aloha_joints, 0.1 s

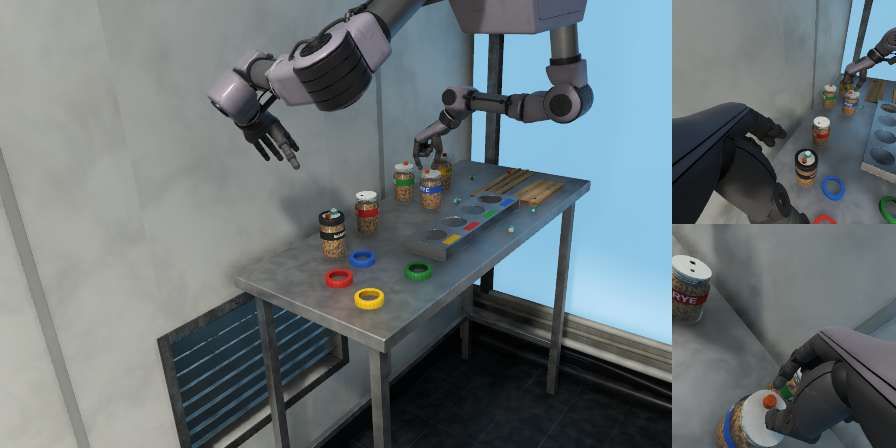R joints -16 2 108 16 -57 -24, 383 -239 137, 2 1 -100, 94 35 2, 11, tips 15 28 125, 22 65 126, 5 43 73, -11 40 66, -27 38 59. L joints -15 64 116 100 -61 -18, 351 331 321, -32 -38 -87, -77 64 0, 96, tips 15 12 123, 26 -105 124, 5 -106 125, -16 -106 122, -40 -102 103. Torso joints 742. Base. Camera -562 1180 687, 63 -67 -39, -75 -66 -7
[-0.257, 1.122, 2.020, 1.750, -1.059, -0.319, 1.00, 0.015, 0.012, 0.123, 0.026, -0.105, 0.124, 0.005, -0.106, 0.125, -0.016, -0.106, 0.122, -0.040, -0.102, 0.103, -0.272, 0.029, 1.881, 0.285, -0.991, -0.424, 0.12, 0.015, 0.028, 0.125, 0.022, 0.065, 0.126, 0.005, 0.043, 0.073, -0.011, 0.040, 0.066, -0.027, 0.038, 0.059, 0.742, 0.000, 0.000, 0.000]

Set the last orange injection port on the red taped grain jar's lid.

[-0.257, 1.120, 2.021, 1.749, -1.060, -0.318, 1.00, 0.015, 0.012, 0.123, 0.026, -0.105, 0.124, 0.005, -0.106, 0.125, -0.016, -0.106, 0.122, -0.040, -0.102, 0.103, -0.285, 0.080, 1.919, 0.318, -1.010, -0.395, 0.12, 0.015, 0.028, 0.125, 0.022, 0.065, 0.126, 0.005, 0.044, 0.074, -0.011, 0.040, 0.066, -0.027, 0.038, 0.059, 0.742, 0.000, 0.000, 0.000]
